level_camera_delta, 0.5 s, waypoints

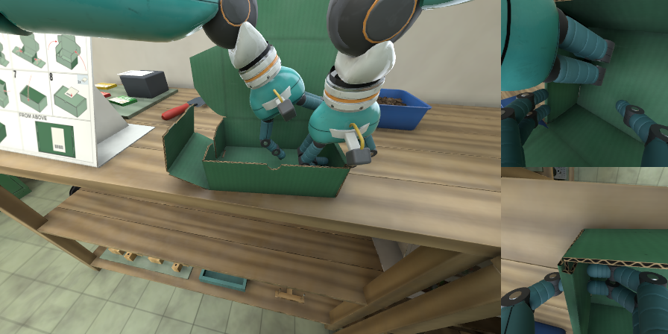R 153 214 249, 20 96 20, -98 19 7, 6, tips 0 -13 127, 12 11 128, -12 10 129. L 105 184 301, 56 82 8, -82 57 -5, 88, tips 0 51 146, 12 -55 146, -12 -54 146. Base. Head 4 40. Camera 241, 0 65 76, 100 0 0

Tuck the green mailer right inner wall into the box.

R502509499499500499494t500515492i500490496m500488494 L496524499497500509483t500500500i500532499m500525501 B500500500 E500499
